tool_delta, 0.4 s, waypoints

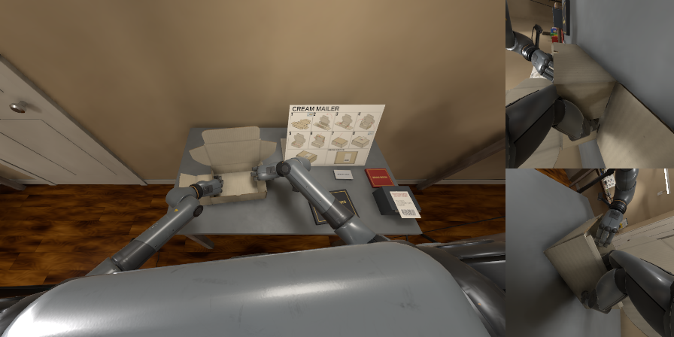R 44 706 399, -15 88 44, -98 -9 -16, 24, tips 18 32 122, 26 74 125, 6 71 124, -14 68 121. L -180 721 368, -11 69 72, -99 -3 -11, 0, tips 17 -37 123, 24 -51 125, 6 -50 124, -13 -48 120. Base. Head -6 58. Camera 1524, 0 85 53, 100 0 0

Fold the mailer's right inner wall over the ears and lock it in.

R499497502500500500482t501511497i499485497m500493498r500497500 L506502504501498500501t504473488i499516492m500504498r500505497 B500500500 E502500
